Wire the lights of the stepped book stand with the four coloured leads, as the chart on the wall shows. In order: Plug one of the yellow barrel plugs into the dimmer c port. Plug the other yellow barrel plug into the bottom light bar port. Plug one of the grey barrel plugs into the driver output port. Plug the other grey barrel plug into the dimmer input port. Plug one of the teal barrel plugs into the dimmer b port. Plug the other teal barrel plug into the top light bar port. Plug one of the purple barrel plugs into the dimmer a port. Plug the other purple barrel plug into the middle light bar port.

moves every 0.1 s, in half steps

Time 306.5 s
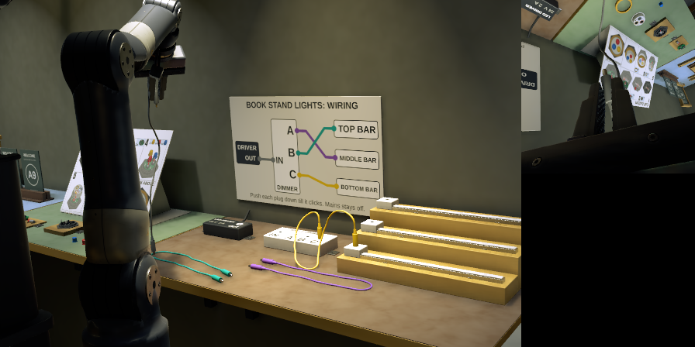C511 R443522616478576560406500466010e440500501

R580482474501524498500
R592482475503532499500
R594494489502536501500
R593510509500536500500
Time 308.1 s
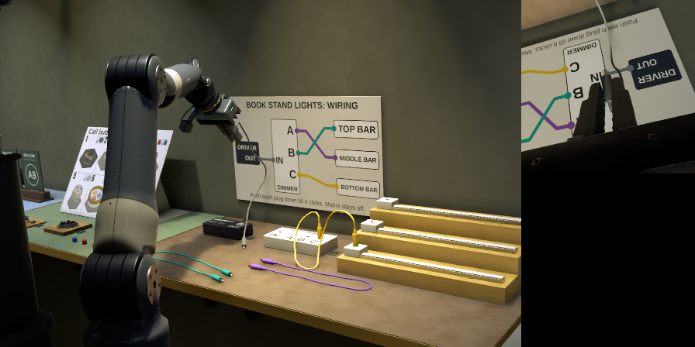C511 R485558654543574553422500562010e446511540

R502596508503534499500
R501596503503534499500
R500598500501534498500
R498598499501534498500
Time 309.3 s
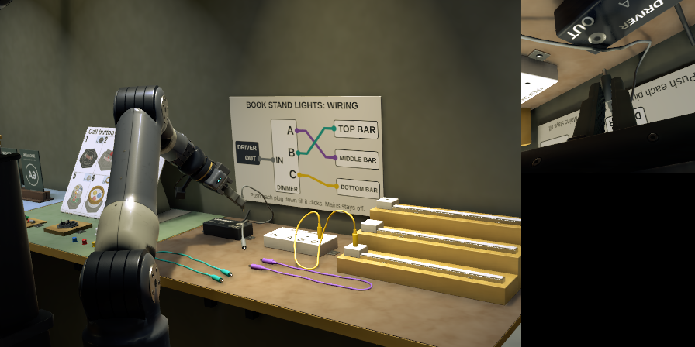C511 R485600656562572530456500590010e443525560

R501496498
hold
hold
hold
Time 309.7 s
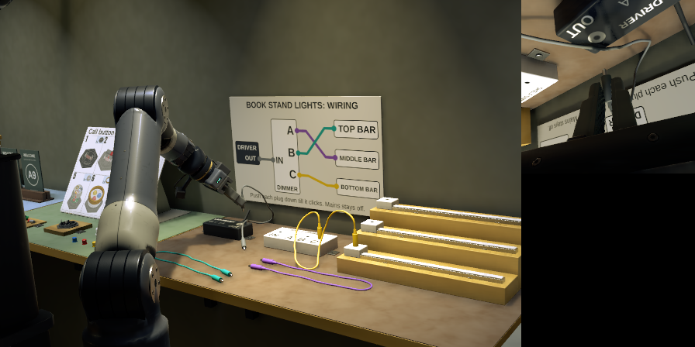C511 R485599656562572530456500590010e443525560

hold
hold
hold
hold
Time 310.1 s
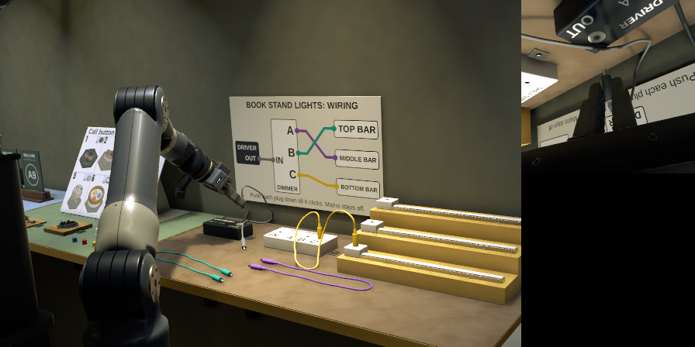C511 R485599656562572530456500590010e443525560

hold
hold
R492514494
R486530493
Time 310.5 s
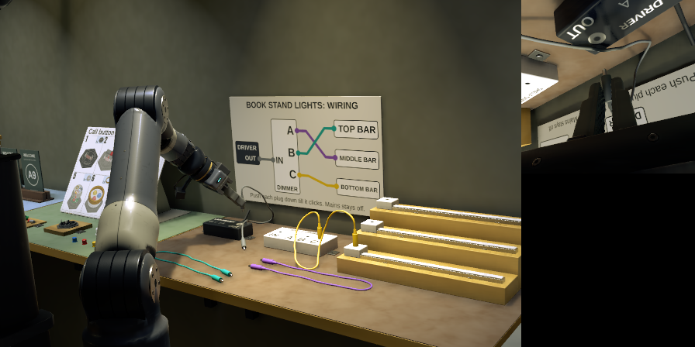C511 R485601656562572530456500590010e443525560

R486530493
R490522493
R496510495
hold
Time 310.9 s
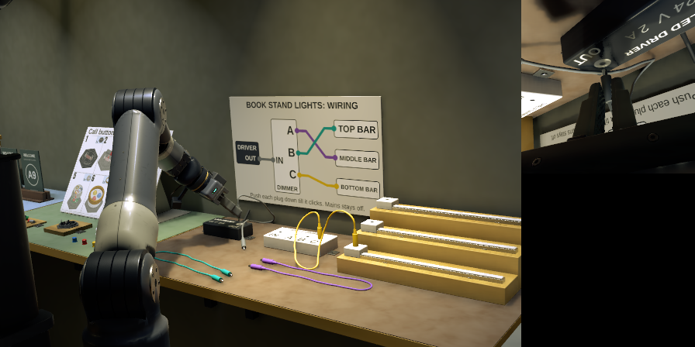C511 R482606655562572530456500590010e442526561

hold
hold
hold
hold
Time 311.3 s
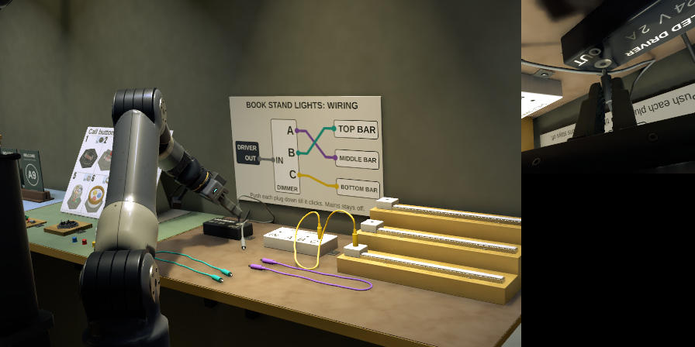C511 R482606655562572530456500590010e442526561

R499496497
hold
hold
hold
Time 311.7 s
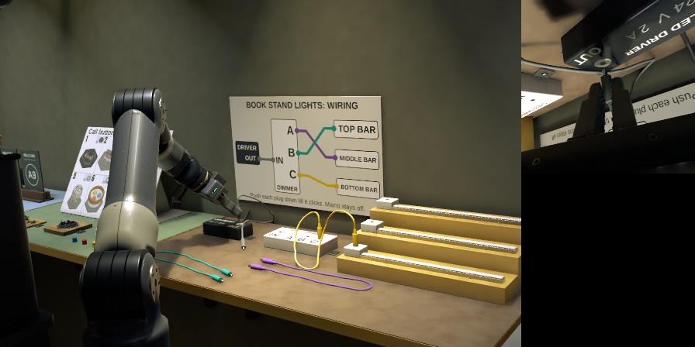C511 R482606655562572530456500590010e442526561

hold
hold
hold
R501502498
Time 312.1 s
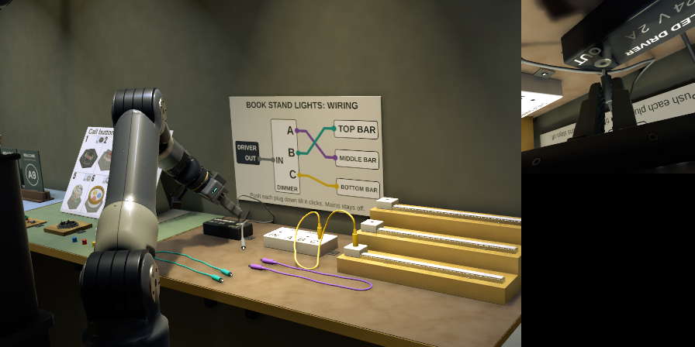C511 R482606655562572530456500590010e442526561

R499508497
R499510497
R499510497
R501510498
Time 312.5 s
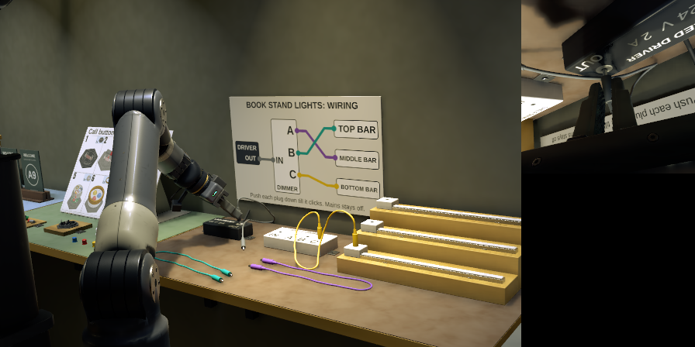C511 R482608655563572530456500590010e442527562

R499512497
R499510497
hold
R501508498
hold
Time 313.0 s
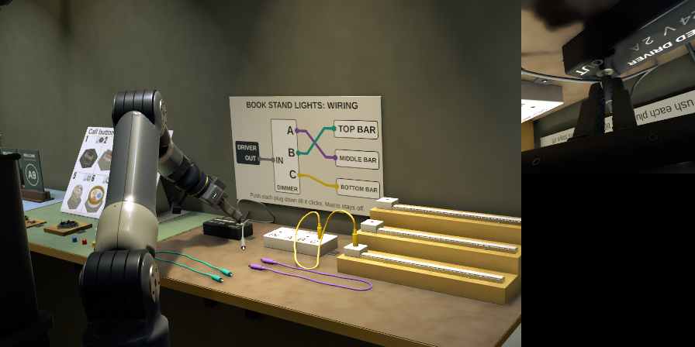C511 R482609655563571531456500590010e442527562

hold
R501512498
R501518498
R501522498
R501524498
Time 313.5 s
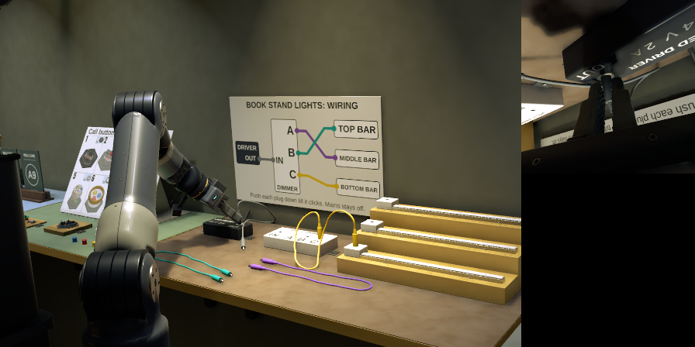C511 R482610655563571531456500590010e442528563

hold
hold
R501508498
R501500498
R502498497
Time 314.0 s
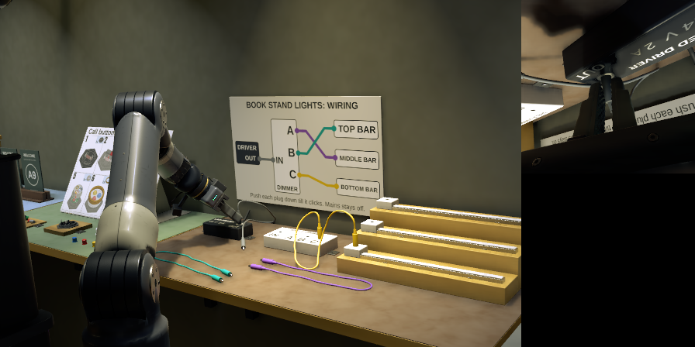C511 R482610655563572531456500590010e442528563

hold
hold
R501498498500500500516
hold
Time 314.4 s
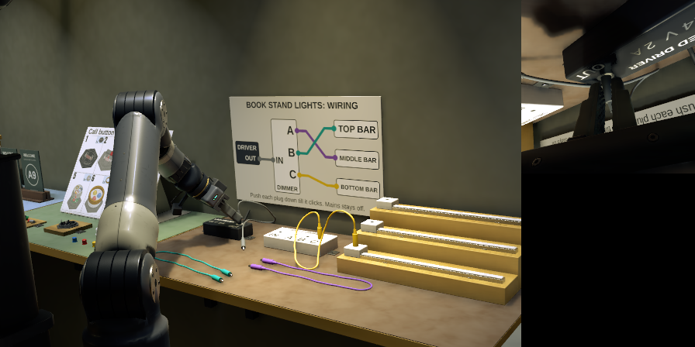C511 R482610655562572531456500590011e442527562

hold
hold
hold
hold
R493490493500498500500
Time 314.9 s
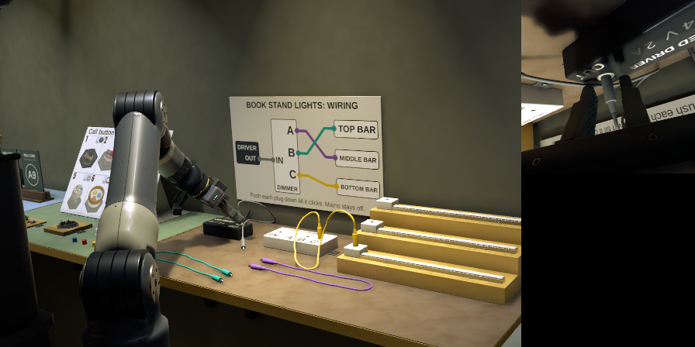C511 R483610655562572530456500590026e442528563

R477478484499496502500
R466466479496490509500
R465464477492480516500
R474466478487476520500
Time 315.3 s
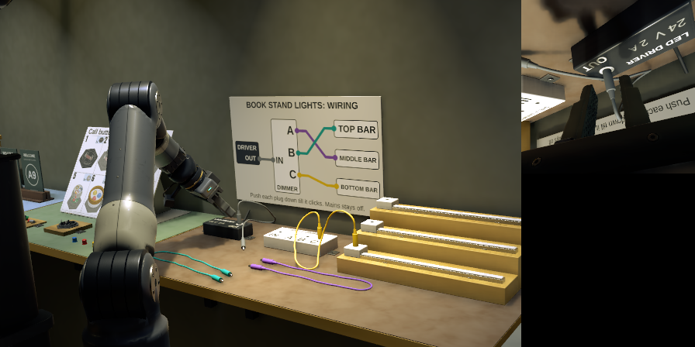C511 R476604652555577533449500586026e441522556

R483468479485474522500
R492470480484472520500
R501470481482472519500
R508470481482474519500
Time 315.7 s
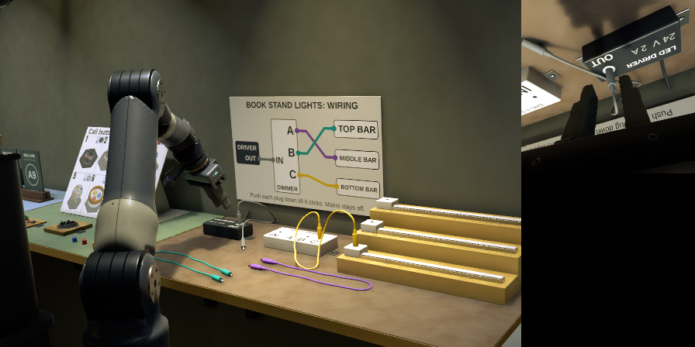C511 R474597648536588532432500573026e445516549

R515474478481474518500
R518478476481472518500
R520484475479472517500
R521494473478472514500
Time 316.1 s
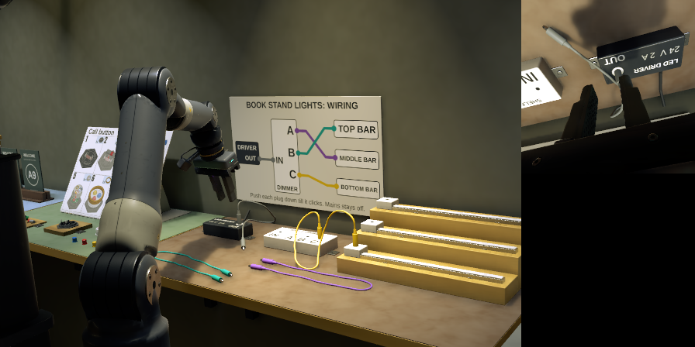C511 R477593643517595524418500558026e450516548

R520508475478474512500
R517518478478474512500
R514522483476474510500
R512524486474472509500
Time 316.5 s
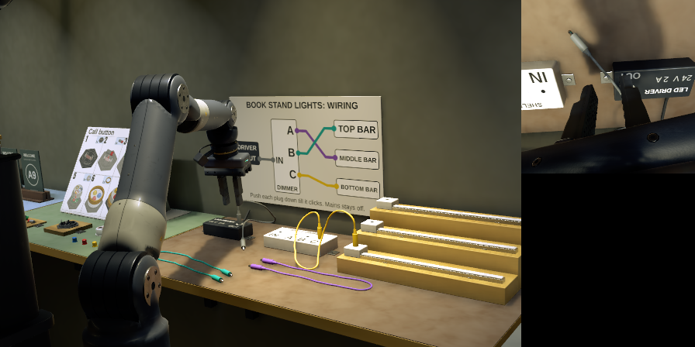C511 R481596639505599510408500540026e455521553

R511526488474472509500
R509526489476474508500
R509528489475474505500
R508528491476474503500
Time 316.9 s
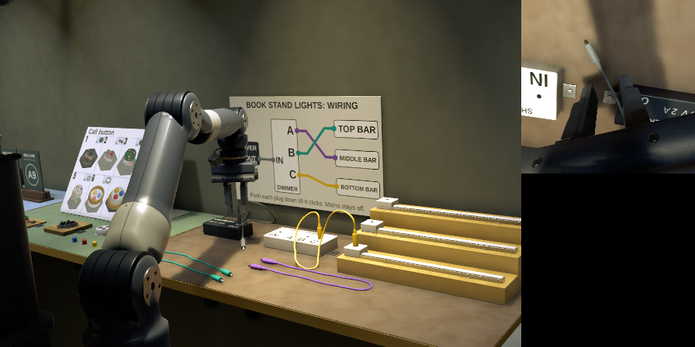C511 R483602637498600491402500519026e459530562

R507526490476474503500
R506524492476474503500
R506522492478478500500
R504518493484484499500
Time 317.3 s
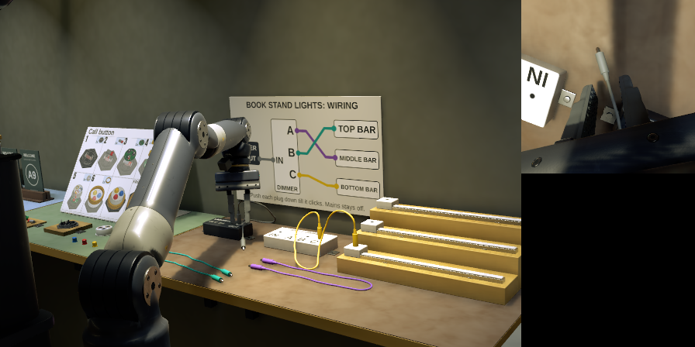C511 R484608635500596474400500501026e460541570

R503512495488488499500
R502506497493492500500
hold
hold
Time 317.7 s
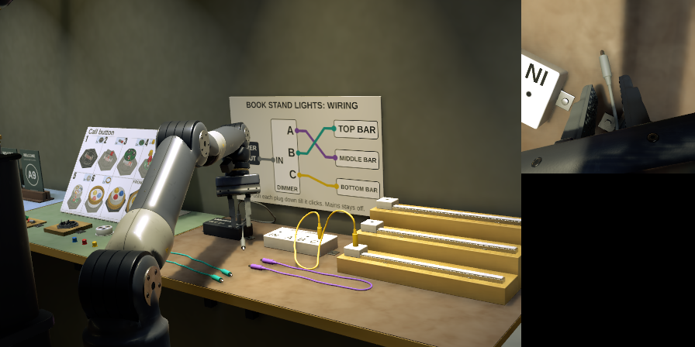C511 R485610635502595468400500494026e460545573

R502498497500500500500
hold
R502504494
R501516488500502500500
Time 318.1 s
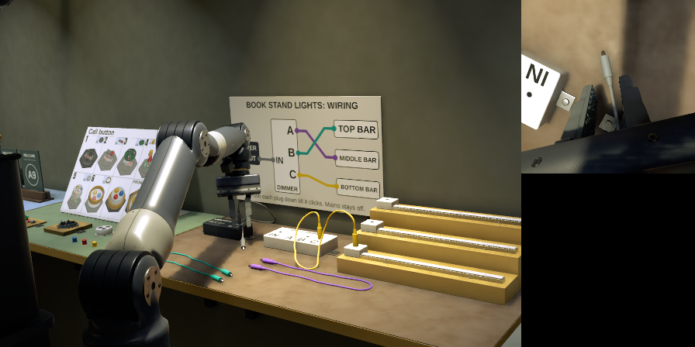C511 R485610635502595468400500494026e460545573

R501528484
R502536482500502500500
R502536482
R503528485
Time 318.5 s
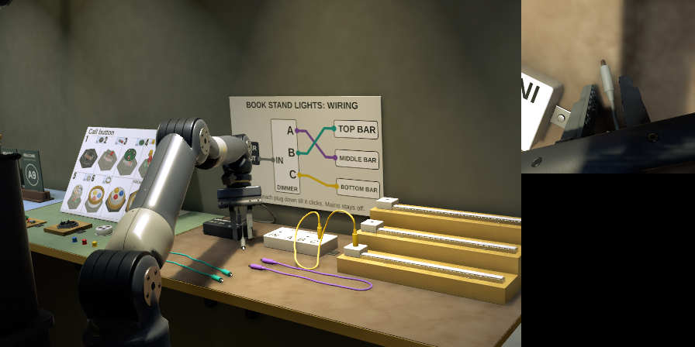C511 R485618632501594467400500496026e461543572

R501520488
R500512493
R501506496
R501504496
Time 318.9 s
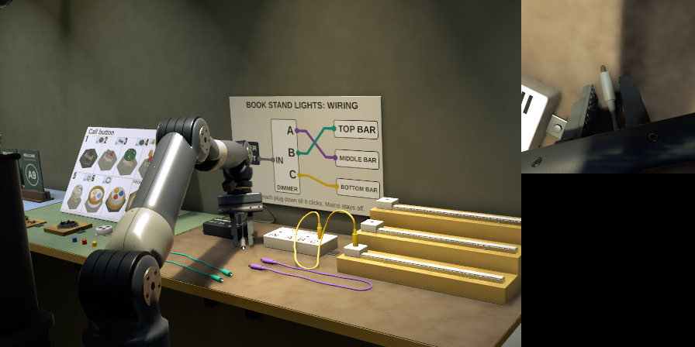C511 R485621630501595468400500496026e461543571

hold
hold
R501504496498500499474
hold
hold
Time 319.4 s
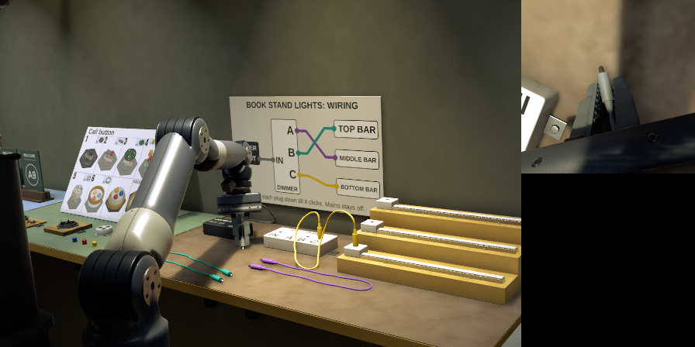C511 R485621630501594467400500496011e461543571

hold
hold
hold
R504498498
R504484498
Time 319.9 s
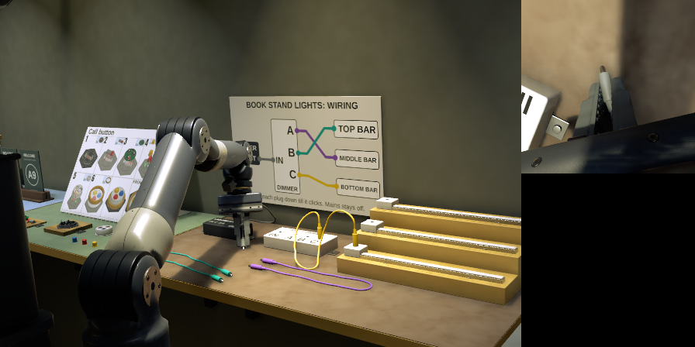C511 R485621630501594467400500496010e461543571

R502464497506504499500
R498446496512510501500
R499442497519516501500
R503446499524520500500
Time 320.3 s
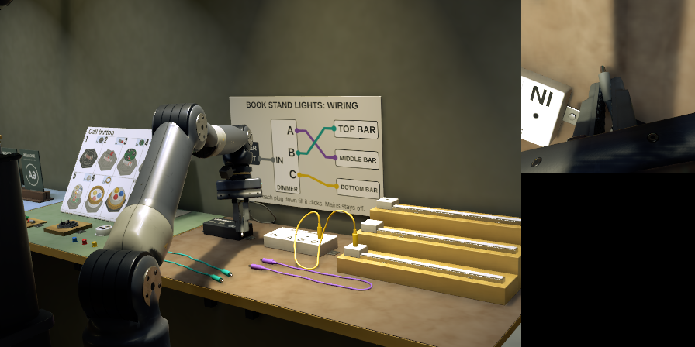C511 R485610630499597477400500505010e460535566

R508450498527524499500
R513454499528524497500
R519458501529524496500
R523460501531524494500
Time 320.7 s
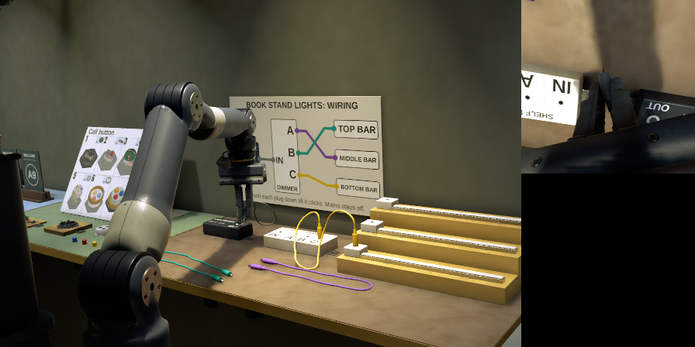C511 R489601631500600498403500523010e460524556

R529464503529524493500
R534466503527524492500
R538470504526524491500
R538474504527524489500
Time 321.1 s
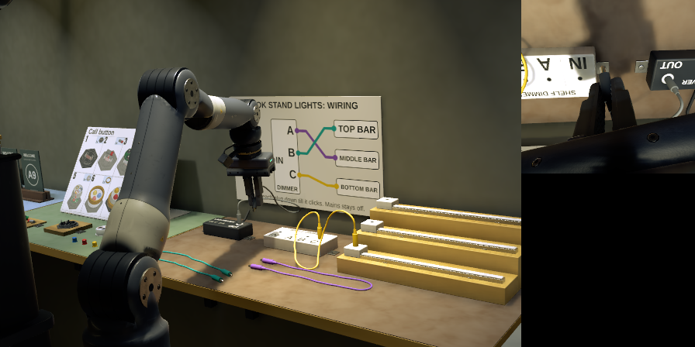C511 R496594632508598518409500541010e460517546

R540478505528524487500
R542480506526524486500
R542478506524524485500
R540476505524524482500
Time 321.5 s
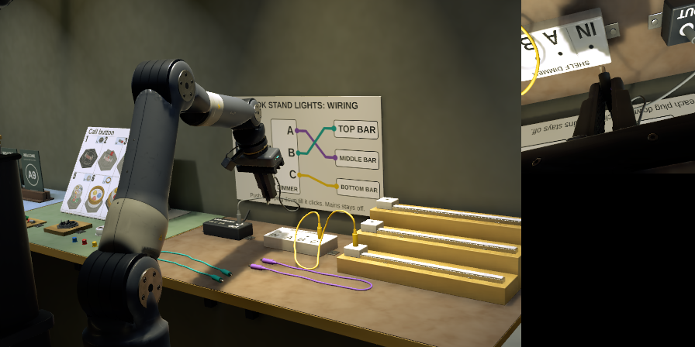C511 R506589633523591533418500557010e459513540

R540480505524524482500
R539490507524524482500
R533508505522524481500
R519528503521524480500
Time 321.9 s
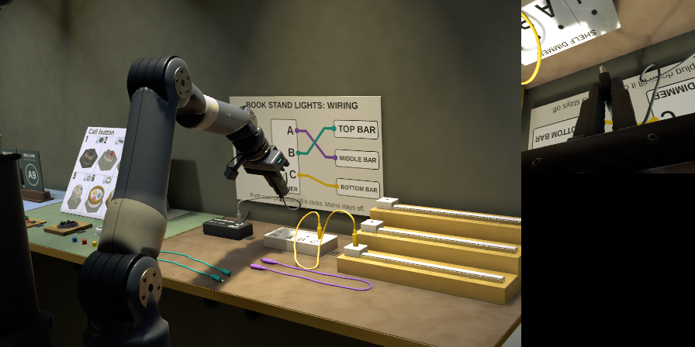C511 R513590635542581542430500571010e457511538

R506542502518522481500
R500544500515520481500
R498542499512514486500
R500538500508508491500
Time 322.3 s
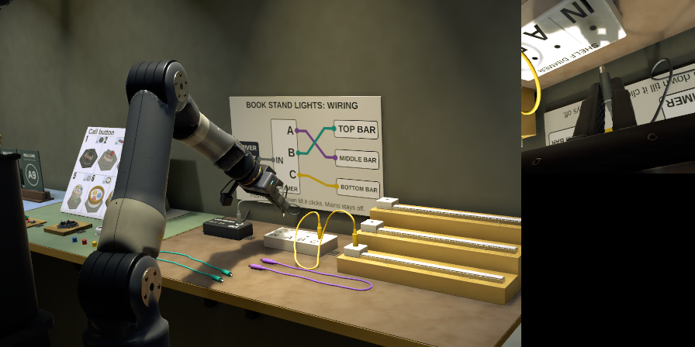C511 R513599635557570543439500580010e456513542

R501526498505504496500
hold
R499500497
hold
hold
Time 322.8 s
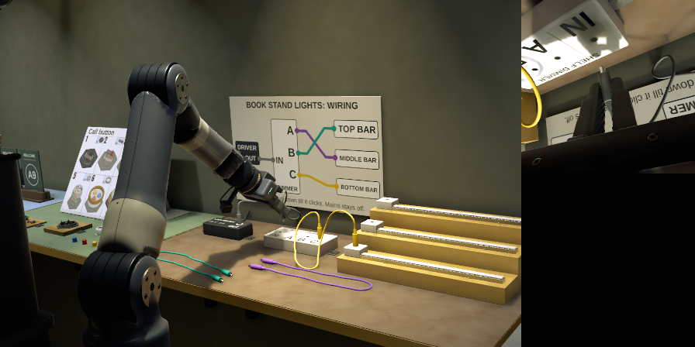C511 R513602635558569543440500580010e456514544

R494510494500502500500
R491520489
R491520489
R493514493
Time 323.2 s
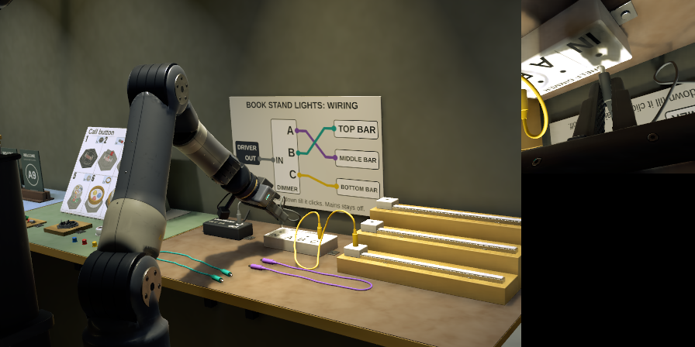C511 R512606634558569542441500581010e455515544

R496508495
hold
hold
R501502498
R501506498
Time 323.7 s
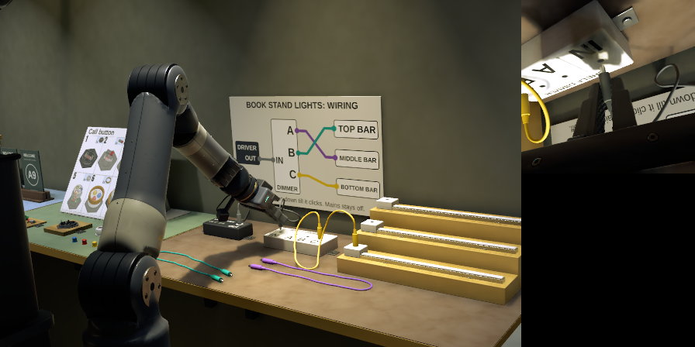C511 R511607634558569542441500581010e455515545

R499508497
R499510497
R499512497
R501516498
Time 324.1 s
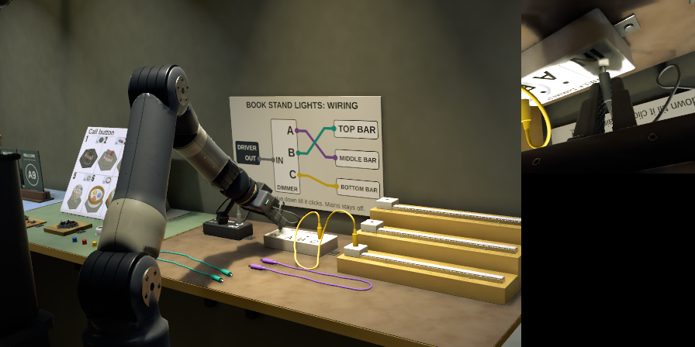C511 R511609633558569543441500581010e455515546

hold
hold
hold
hold
R503514499
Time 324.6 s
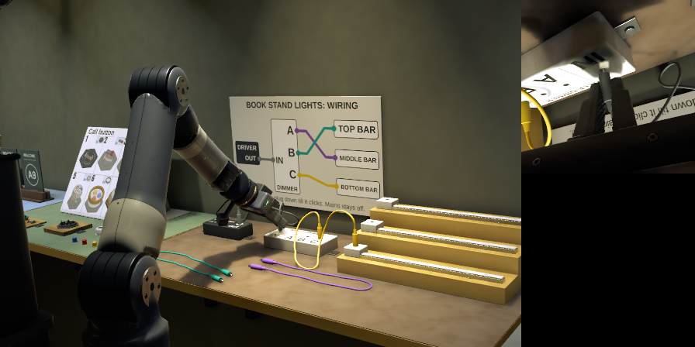C511 R511609633559569543441500581010e456516546

R503518499
R503522499
R503524499
hold
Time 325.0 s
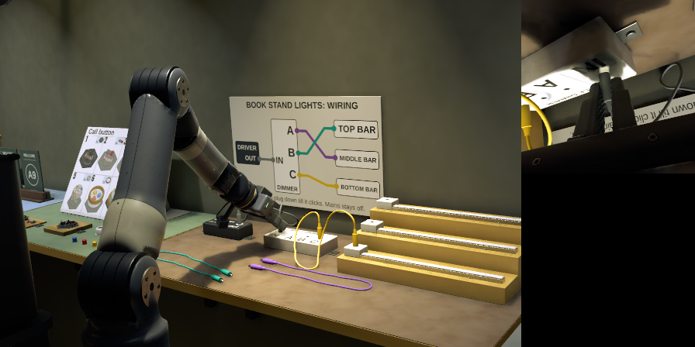C511 R511610633559568543441500581010e456516547

hold
R501508498
R501500498
R501496498
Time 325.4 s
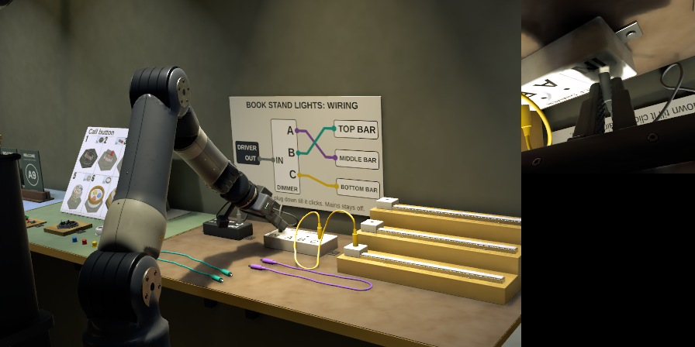C511 R511610633558569542441500581010e456516547

hold
hold
R501496498500500500516
hold
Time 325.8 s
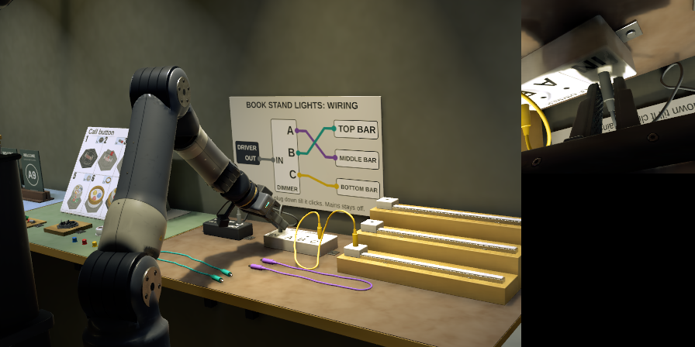C511 R511610634558570542441500581019e456516546

hold
hold
R498498496
R485486487
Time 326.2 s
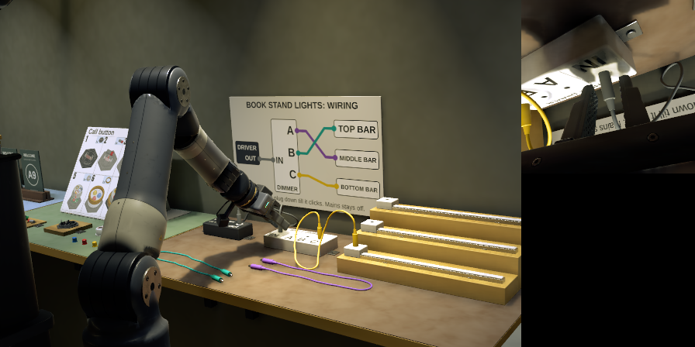C511 R511610633558569542441500581026e456516546

R471468475500496500500
R460442463499486502500
R456424458497474505500
R461410457493466507500
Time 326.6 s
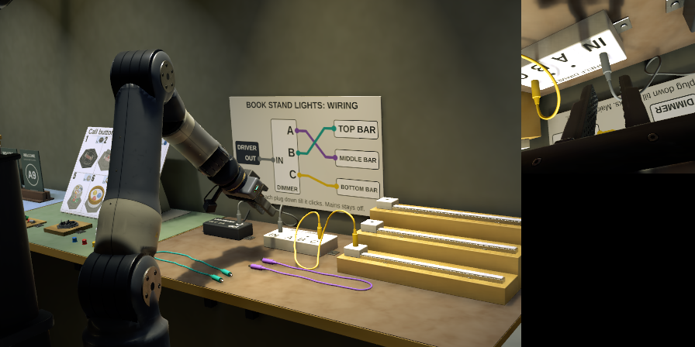C511 R502596626551571548431500572026e451508533

R471404461492464509500
R475402466490464508500
R478404468488464507500
R478404468486464510500
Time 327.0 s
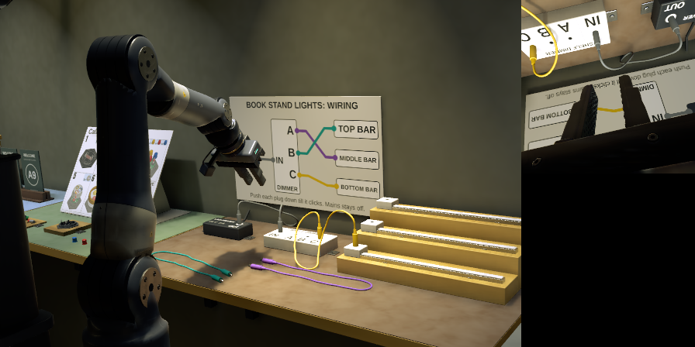C511 R496575618532578554414501551026e447502515

R476410467483466510500
R472418462482466509500
R467426456480466508500
R460446449477470506500
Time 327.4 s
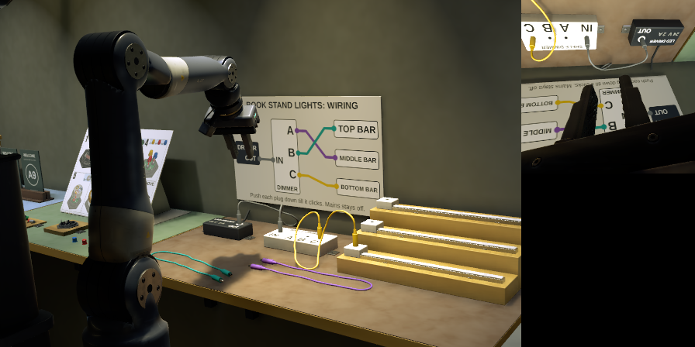C511 R490560611516585550405500530026e444500506

R457466442474472507500
R454488440472472505500
R459512443471472504500
R462530448469474503500
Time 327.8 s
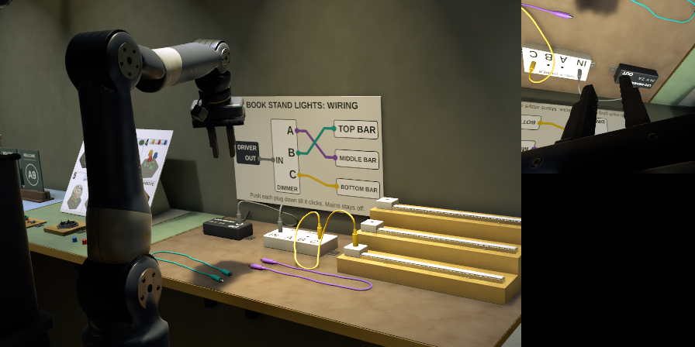C511 R479557598502595532400500507026e442500503

R470542458470476502500
R476552467468476500500
R482556473468476498500
R487556479469478496500
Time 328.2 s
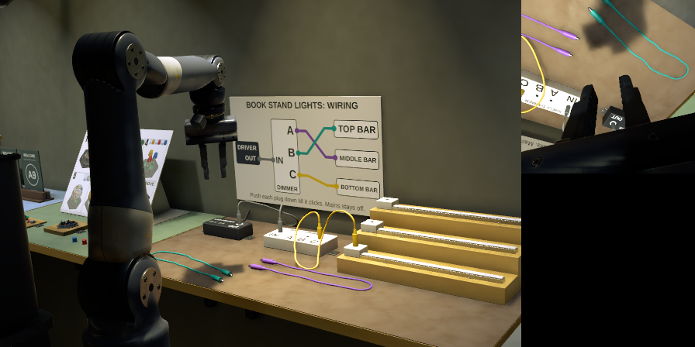C511 R474569591500600509401501489026e443500507

R490556483469478496500
R490556486467478495500
R490552486468480493500
R491552484470480492500
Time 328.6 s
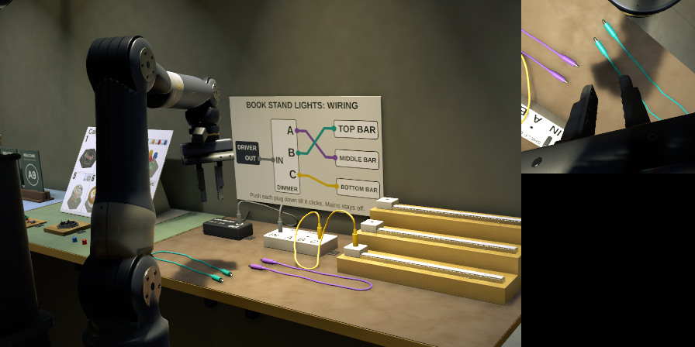C511 R472581588504599485404500473026e446502517

R492552487468480490500
R491550489469480489500
R491548489470480487500
R492548487471482485500
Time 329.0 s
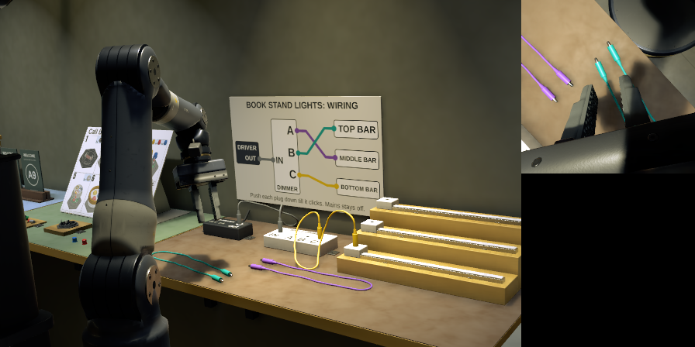C511 R470592586517592464409500458026e446506529

R492550487471482485500
R492548487471482485500
R491546489472482484500
R491542489475484483500
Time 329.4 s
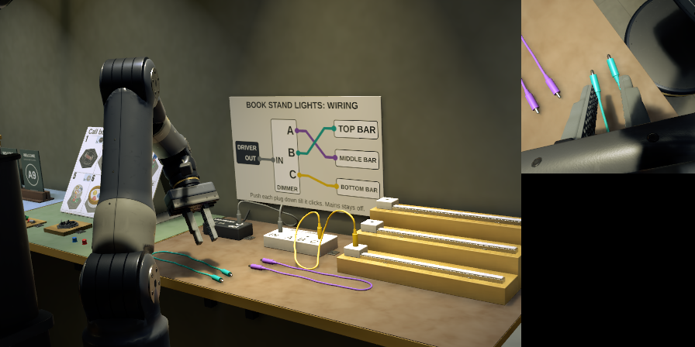C511 R468603584533579448416500446026e443511541

R492534490480486487500
R494526494485488490500
R496518495490492493500
R498508496495496497500
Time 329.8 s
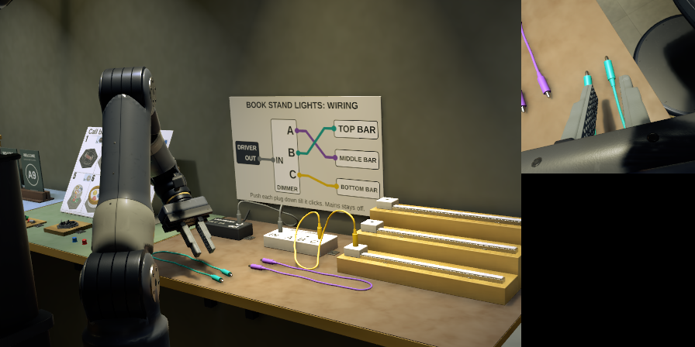C511 R466608583542571443420500440026e440515548

hold
hold
R510510485
R520522475
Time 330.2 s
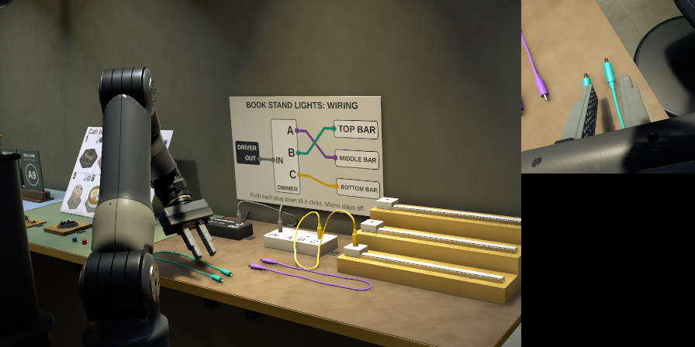C511 R468610581542571443420500440026e440515548

R526530469
R525536466501498498500
R518534473
R511530483
